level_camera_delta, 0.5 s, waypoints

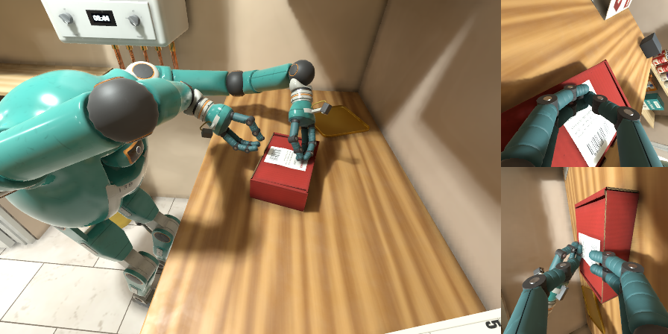R 19 375 528, 86 40 -30, -38 91 13, 14, tips 0 -16 145, 12 15 147, -12 16 147. L 145 403 501, -1 67 -74, -72 -52 -46, 0, tips 0 7 144, 12 -2 146, -12 0 144. Base. Camera 492, 1 66 75, 100 -1 0

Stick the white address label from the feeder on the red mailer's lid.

R492494487500500500526t500483500i500517500m500517500 L500496500499499502500t500499500i500500500m500494502 B500500500
